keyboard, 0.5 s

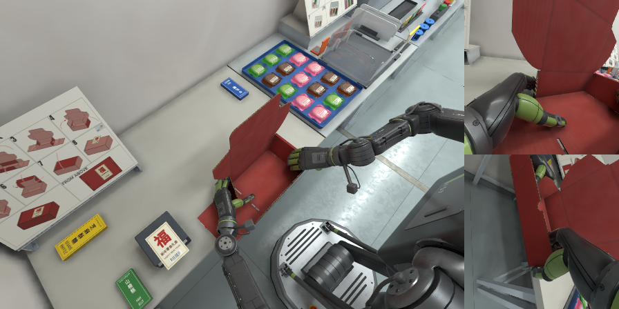R 257 782 381, -5 95 31, -100 -5 -2, 50, tips 15 15 125, 21 78 126, 4 80 125, -12 85 122, -27 85 109. L 25 801 310, 48 54 69, 63 34 -70, 90, tips 38 6 123, 20 -107 124, 4 -91 126, -12 -107 122, -28 -105 102. Base. Camera 1597, 0 87 48, 100 0 0

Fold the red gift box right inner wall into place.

R> d6 r5 w14 k8 q17 l3 z14 thumb 0 -5 0 index 0 6 0 middle 0 4 0 ring 0 2 0 little 0 3 1 L> x3
